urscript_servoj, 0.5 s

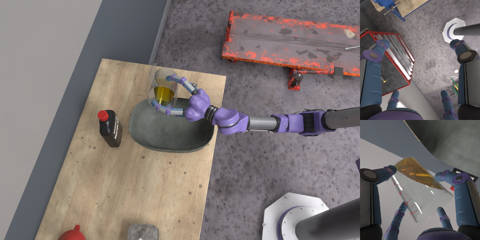R joints 15 19 103 -22 -61 -2, 741 -524 1128, 79 -61 -7, 59 72 37, 162, tips 0 -91 179, 65 0 180, 1 90 179, -62 -2 180. L joints 1 131 71 -98 130 -151, 433 662 1404, 0 0 -100, 0 -100 0, 195, tips 0 110 179, 110 0 179, 0 -110 179, -110 0 179. Camera 707 98 2187, 0 -42 -91, -99 10 -5
servoj([0.2687, 0.3346, 1.8054, -0.3825, -1.0637, -0.0381]) # right
rq_move(44) # right
set_thumb([0.000, -0.091, 0.179]) # right
set_index([0.065, 0.000, 0.180]) # right
set_middle([0.001, 0.090, 0.179]) # right
set_ring([-0.062, -0.002, 0.180]) # right
servoj([0.0180, 2.2807, 1.2421, -1.7084, 2.2614, -2.6407]) # left
rq_move(0) # left
set_thumb([0.000, 0.110, 0.179]) # left
set_index([0.110, 0.000, 0.179]) # left
set_middle([0.000, -0.110, 0.179]) # left
set_ring([-0.110, 0.000, 0.179]) # left

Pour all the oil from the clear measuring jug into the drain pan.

servoj([0.2422, 0.2825, 1.7712, -0.6568, -0.9167, -0.1386]) # right
set_index([0.050, -0.001, 0.178]) # right
set_middle([0.000, 0.090, 0.179]) # right
set_ring([-0.050, -0.001, 0.178]) # right
